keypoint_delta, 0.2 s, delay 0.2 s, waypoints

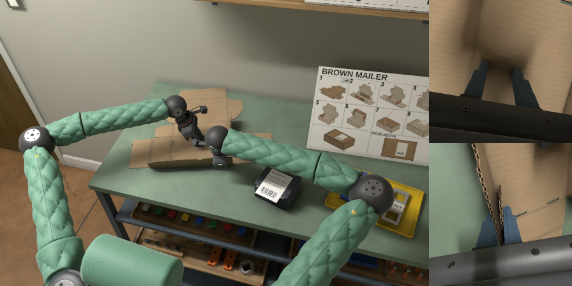R -55 1125 977, 0 93 37, -1 -37 93, 11. L -138 1157 1111, 38 93 1, 1 0 -100, 37. Base. Camera 2100, -5 73 69, 100 7 0

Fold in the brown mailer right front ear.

R500500501500498506500501497 L501512498501500496501500505 B499500500
